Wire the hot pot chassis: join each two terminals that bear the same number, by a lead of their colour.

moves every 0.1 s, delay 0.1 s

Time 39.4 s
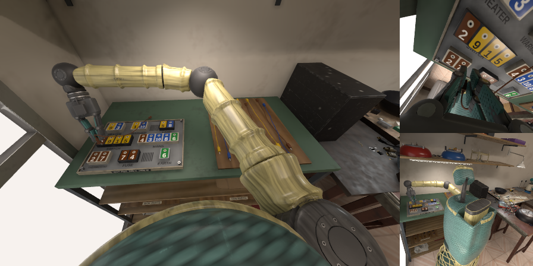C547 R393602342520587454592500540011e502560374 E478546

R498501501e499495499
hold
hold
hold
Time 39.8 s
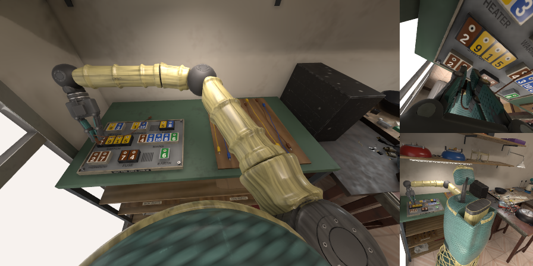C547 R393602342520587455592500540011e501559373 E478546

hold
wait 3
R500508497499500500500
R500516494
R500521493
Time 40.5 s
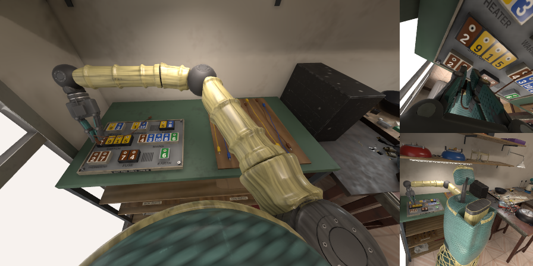C547 R393604342520587454592500540011e501560374 E478546

R499521493
R499518495
R500513498
R500509499
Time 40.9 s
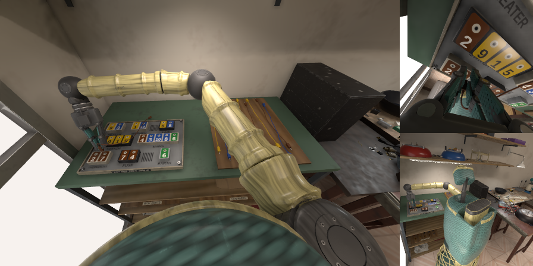C547 R393613339520587454592500540011e501564374 E478546

R500506500
R500505500
hold
hold
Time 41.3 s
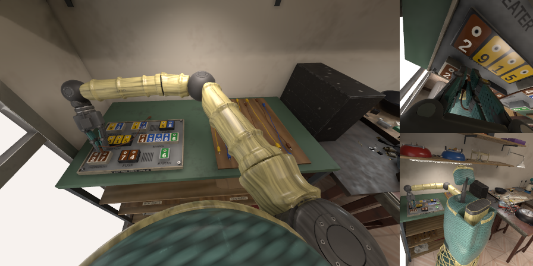C547 R392616339519586454592501540011e501565374 E478546

hold
hold
R501504499
R501508499501500500500
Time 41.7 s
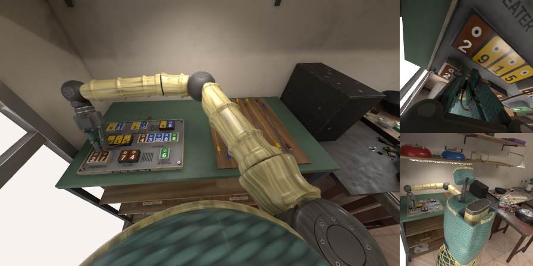C547 R392616339519587454592501540011e501565374 E478546

R501510499
R501511499502500500500
R501510499
R501509499
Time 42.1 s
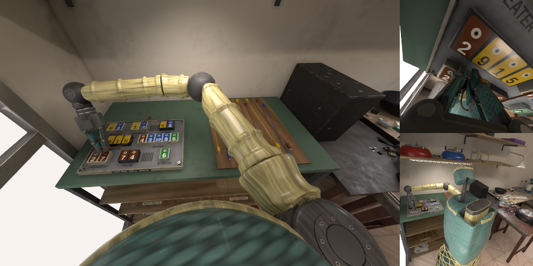C547 R392617339519587454592501540011e501566374 E478546

R501505499501499500500
R501501499500499500500
hold
R501500499
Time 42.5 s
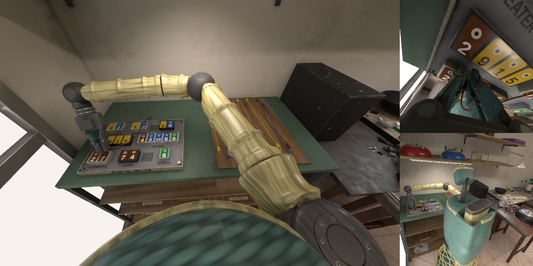C547 R393617339520586454592501540011e501566374 E478546

hold
hold
R501500500500500500511
hold
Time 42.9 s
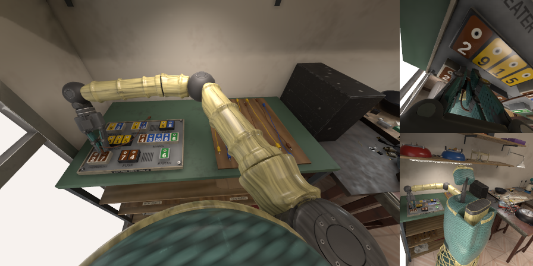C547 R393617339520587454592501540014e501566374 E478546

hold
hold
R499496500
R498486504
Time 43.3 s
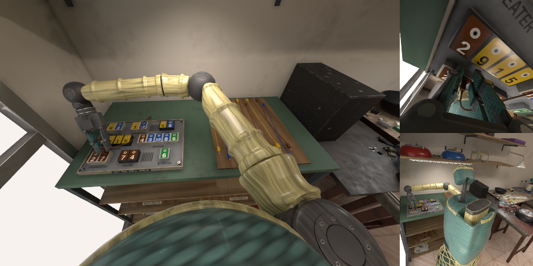C547 R393617339520587454592501540022e501566374 E478546

R496470509503500501504e500485498
R496452512508500503500
R498441515514501505500
R502440518520502507500
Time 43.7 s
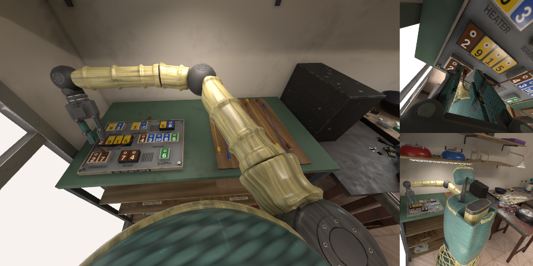C547 R391601344517591461592500540026e501558373 E478546

R509453526524503507500e521450494
R516473538525506504500e528462497
R523491549524510502500
R527501555524512502500
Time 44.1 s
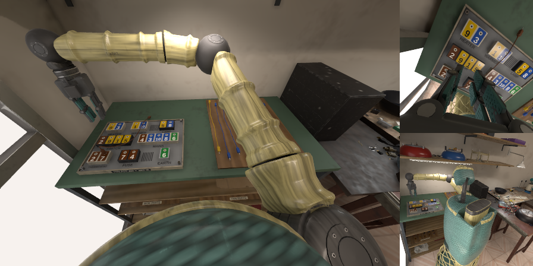C547 R396584358508600495595494532026e510536371 E478546

R529506556524512503500
R529507557524512504500
R529508557524513504500e531490502
R529509555524512505500
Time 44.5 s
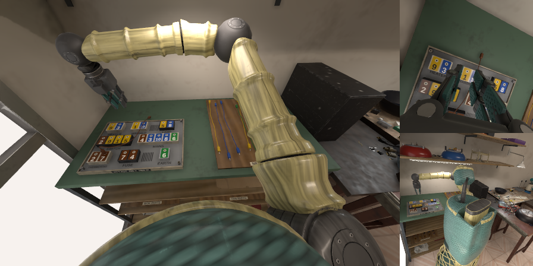C547 R409586383505595530599492510026e524527371 E478546

R526517548522510506500
R521527537519509505500
R513540523515507503500
R505552509511505501500
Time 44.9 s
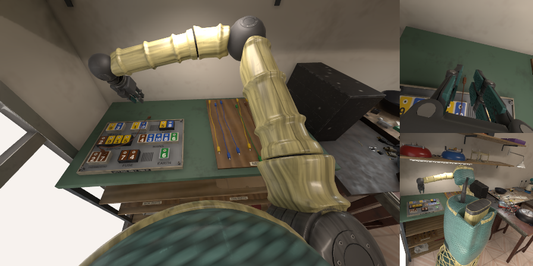C547 R420595402505582556600499493026e535526372 E478546

R501550501507504500500e487522507
R500538498504502500500
R500522499502501500500
R500509499501501500500
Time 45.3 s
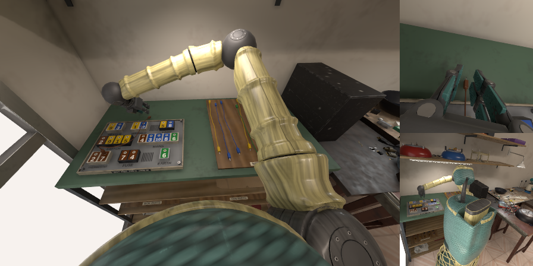C547 R421614403507577564599500488026e531534375 E478546

hold
hold
hold
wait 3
R503508500500496500496
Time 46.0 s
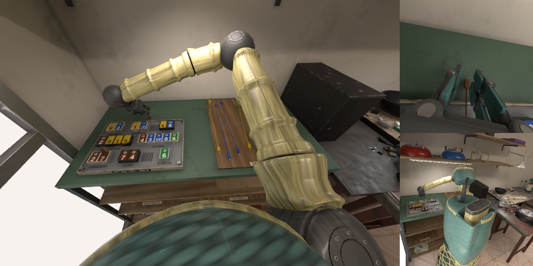C547 R420615403508576564599500488026e530535375 E478546

R506516500500493500500
R507520500500493500500
R505519501501494500500
R503514500501496500500
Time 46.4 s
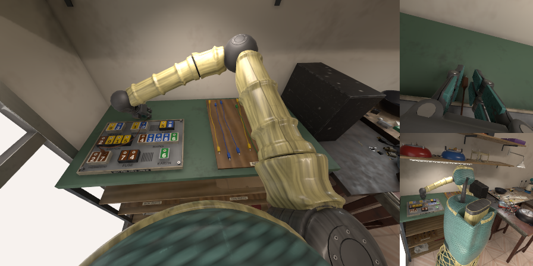C547 R423621403502576565600500497022e534537376 E478546

R502508501
R501503501
hold
hold
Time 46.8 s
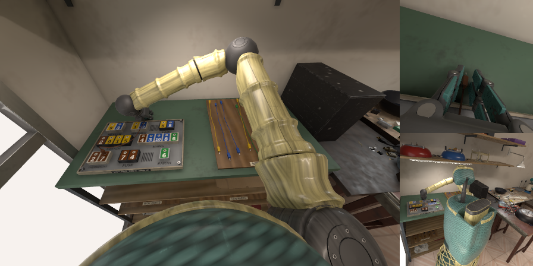C547 R423625403500576565600500499022e535539377 E478546

R500501500
hold
R500501500
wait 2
R500501500500500500490
R500499499499500500490
R499492498497500500480
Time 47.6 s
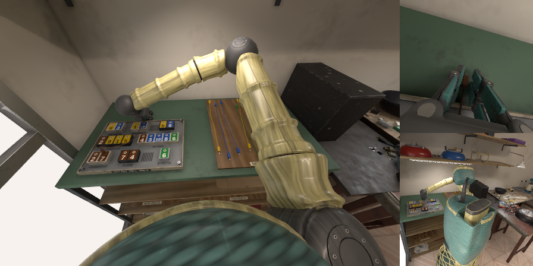C547 R423625403501576565600500499013e535539377 E478546

R498481498494500500500
R497466492490500500500
R496455484487500500500
R496453472486499500500
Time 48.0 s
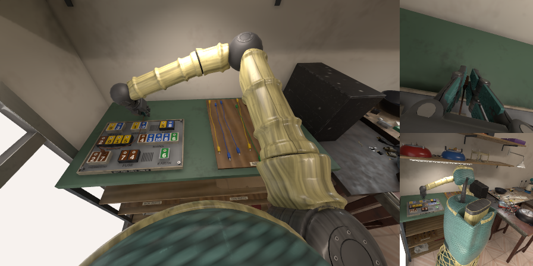C547 R423614401500583556600500499011e537536376 E478546

R496456463487499500500e503484494
R495459457489499499500e500485494
R495461454489499499500
R496463453489499499500
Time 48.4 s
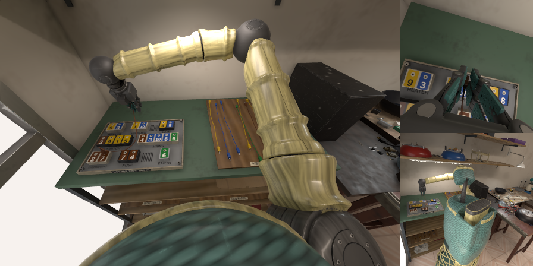C547 R421595384500592540600500501011e539528373 E478546

R496465452489499500500
R495471450488499500500
R495478449487499499500e490496497
R494488446486499499500e488502500
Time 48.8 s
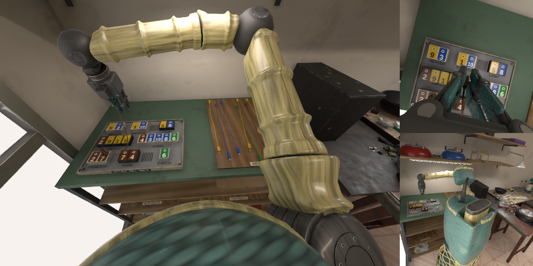C547 R419580363499597524600500503011e538521370 E478546

R494496445485500499500e486506501
R494499444484499499500e485508502
R495500443484499499500e485510502
R495501443484499499500e484511502
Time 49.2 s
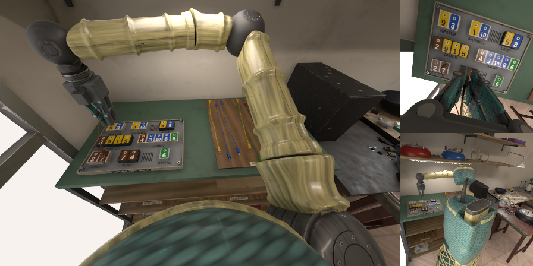C547 R416578335500600500600500504011e531523371 E478546

R495502445484499499500e483514503
R495506454485499499500e485518505
R497512467485499499500
R500523493487499499500
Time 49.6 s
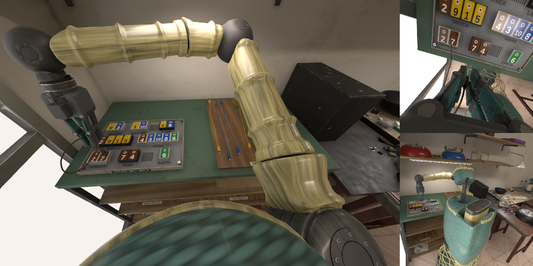C547 R414579317501598481600500506011e526527372 E478546

R502533518489500500500
R504538533490500500500
R505537538492500499500e514539513
R504532535495500499500e512533510
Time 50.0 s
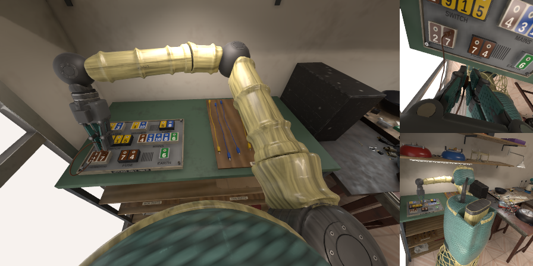C547 R415593326502593464600500507011e529542377 E478546

R503526529496500500500
R502517520
R502510513499500500500
R501504506
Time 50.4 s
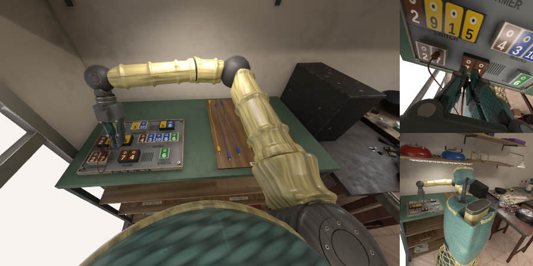C547 R417603337502591459600500506011e533554380 E478546

hold
hold
hold
hold
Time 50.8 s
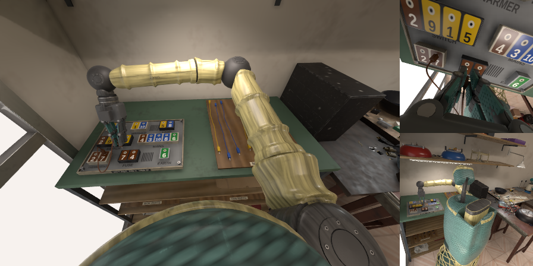C547 R417604338503591459600500507011e534555381 E478546

hold
hold
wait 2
R499509499
R498519499
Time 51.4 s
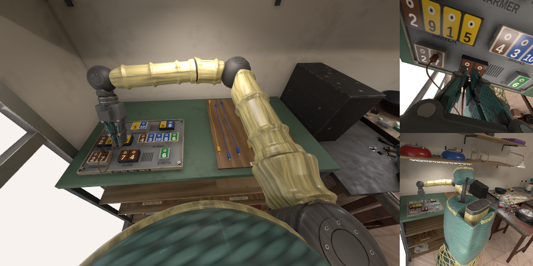C547 R417604338502591459600500506011e534555381 E478546

R499520500
R500516500
R500512499500500500500
R500509499
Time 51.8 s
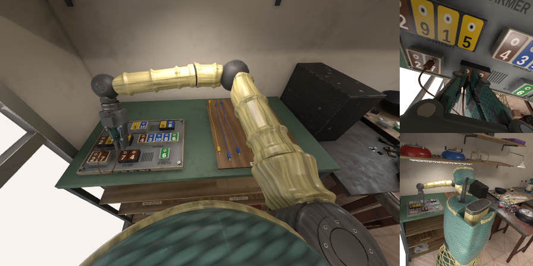C547 R416612338503591459600500507011e533559381 E478546

hold
R500502499
hold
hold
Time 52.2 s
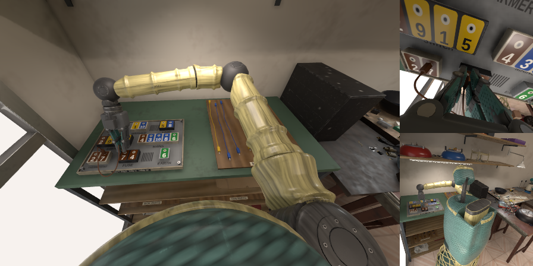C547 R416614338503591459600500507011e533559381 E478546

R500505499
R500508499501500500500e500508501
R500510499e500508501
R500511499501500500500
R500510499
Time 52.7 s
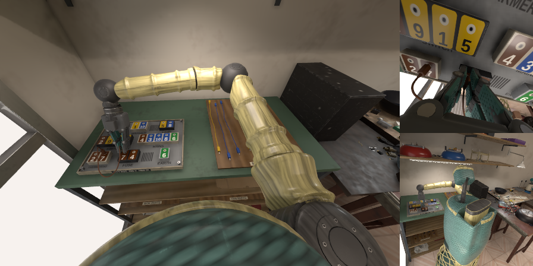C547 R416615338502591459600500507011e533561382 E478546

hold
R500506499500500499500
R500502499
R500501499500500500500
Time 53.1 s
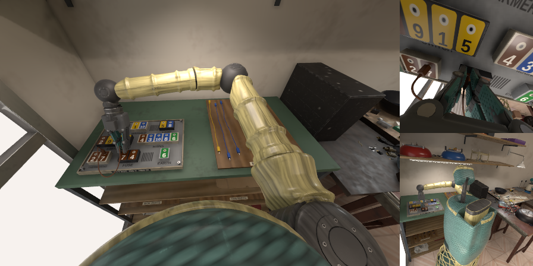C547 R416615338503591458600500507011e533561382 E478546

hold
hold
R500500499500500500511
hold
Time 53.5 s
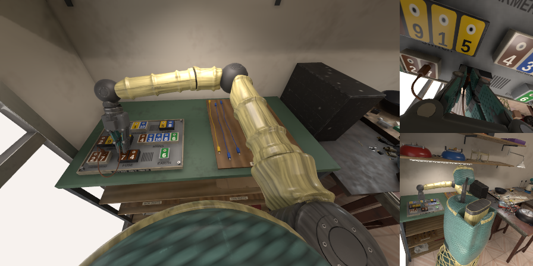C547 R416615338503591458600500507011e533561381 E478546

hold
R500500500
R500495502
R500487504
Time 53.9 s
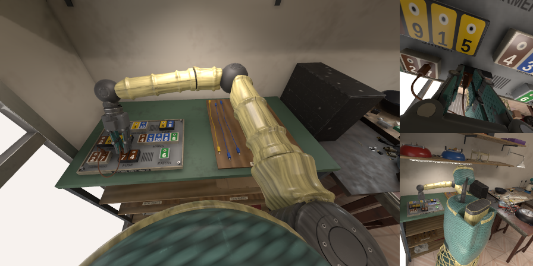C547 R416615338503591458600500507022e533561382 E478546

R499472507503500500504
R499455510508500500500e500469495
R501444512514500501500
R504442513519500501500
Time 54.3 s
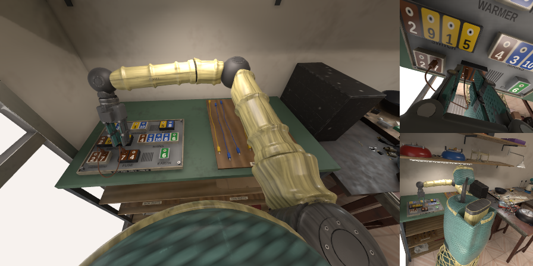C547 R416603341502593463600500507026e534553380 E478546

R515450515521500501500
R528466520519500501500e529463490
R542482526515501500500e542480495
R550492530513501500500e551490497
